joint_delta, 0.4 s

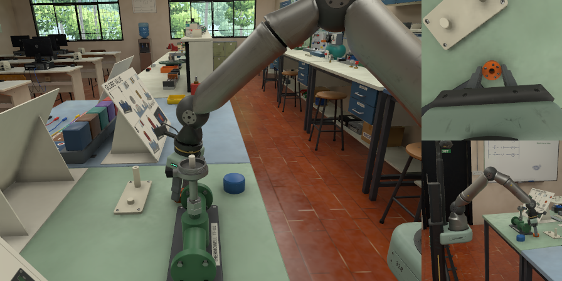R joints 41 41 19 95 -21 36 16, 574 -270 23, 18 -9 -98, -45 -89 0, 43. Torso joints 504. Camera 499 429 428, -1 -93 -36, -100 2 -2

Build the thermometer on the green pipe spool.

R507479509494512527490488
